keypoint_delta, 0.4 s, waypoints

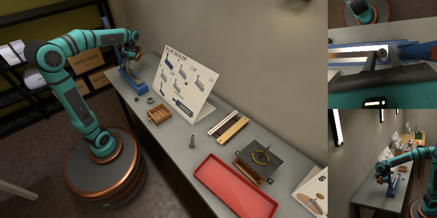R -335 612 999, -36 87 -35, -69 0 73, 36. Base. Camera 710, -7 74 67, 100 9 0

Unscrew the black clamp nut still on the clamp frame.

R518500450423500579510499609 B500500500
